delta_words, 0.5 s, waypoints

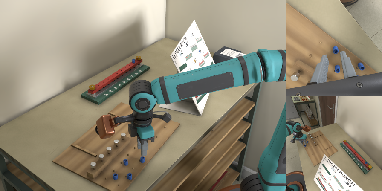R -4 811 885, 0 100 1, 34 1 -94, 28. Base. Camera 878, 0 55 83, 100 0 0

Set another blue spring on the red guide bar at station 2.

R down 37 near 3 tipaway 0 B500500500
